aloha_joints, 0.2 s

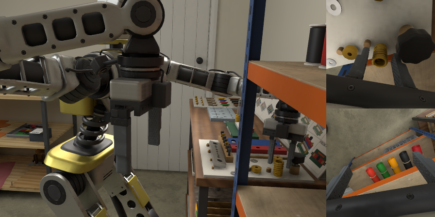R joints 27 103 -6 121 -69 102 -151, 291 -391 221, 0 0 -100, 0 100 0, 110. L joints 76 16 -72 64 -100 91 121, 540 60 50, -4 -15 -99, 96 -27 0, 41. Torso joints 342. Base. Camera 464 -788 399, -31 92 -24, 94 33 2
[1.327, 0.272, -1.265, 1.126, -1.753, 1.597, 2.111, 0.37, 0.478, 1.797, -0.112, 2.111, -1.198, 1.779, -2.629, 1.00, 0.342, 0.000, 0.000, 0.000]

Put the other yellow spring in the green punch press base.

[1.327, 0.272, -1.265, 1.127, -1.753, 1.597, 2.115, 0.00, 0.478, 1.798, -0.111, 2.111, -1.198, 1.779, -2.628, 1.00, 0.342, 0.000, 0.000, 0.000]
